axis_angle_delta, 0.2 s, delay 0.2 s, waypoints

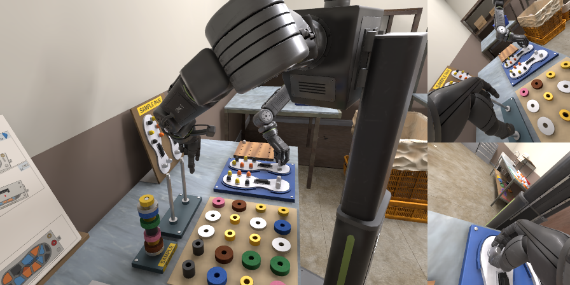R 239 -145 44, 1 0 -100, -99 11 -1, 13, tips 12 24 104, 20 50 106, 5 50 105, -8 34 55, -18 33 49. L 263 341 238, 0 0 -100, -54 84 0, 38, tips 13 -5 104, 12 -73 105, 5 -36 63, -9 -33 55, -18 -33 50. Base. Camera -195 779 572, 61 -69 -40, -76 -65 -3

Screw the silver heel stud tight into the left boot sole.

right position: -0.1 0.1 -0.1; rotation: 0.01 0.01 -1.00 38.1; gripper: 0.0; thumb: 0.1 1.1 -0.3; index: -0.1 -0.4 -0.2; middle: 0.0 -0.6 -0.3; ring: 0.0 0.0 -0.3; little: 0.2 0.0 -0.3
left position: 0.0 0.0 0.0; rotation: -0.79 -0.34 -0.50 0.4; gripper: 3.8; thumb: 0.0 0.1 0.0; index: 0.0 -0.1 0.0; middle: 0.0 0.0 0.0; ring: 0.0 0.0 0.0; little: 0.1 0.0 -0.1
